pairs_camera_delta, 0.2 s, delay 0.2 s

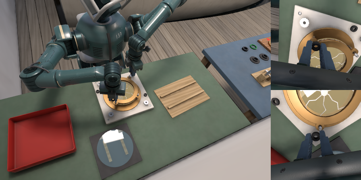R -110 42 773, -11 53 84, 99 8 8, 18. L -18 -99 876, -11 54 84, 43 79 -44, 19. Base. Camera 1652, 11 -53 -84

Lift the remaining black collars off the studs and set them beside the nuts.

R: position x=-50 y=+32 z=+20 grip=-10 | L: position x=+41 y=+16 z=+44 rotation rx=+0.0 ry=+0.1 rz=-0.1 grip=-10
